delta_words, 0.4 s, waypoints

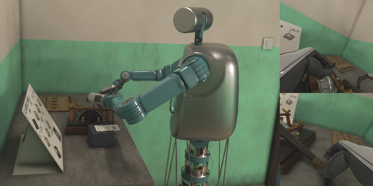R -174 639 2058, -4 89 -46, -100 -3 3, 41, tips 15 19 124, 21 75 126, 5 75 125. L -202 532 1800, -11 42 90, 98 17 4, 2, tips 16 -39 124, 22 -56 126, 4 -56 126. Base. Camera 1535, 2 26 97, 100 -6 0

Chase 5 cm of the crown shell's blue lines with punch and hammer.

R down 15 near 8 tipaway 0 open 1t500500500i500500500m500500500 L right 0 close 2t502479491i498513495m501508496
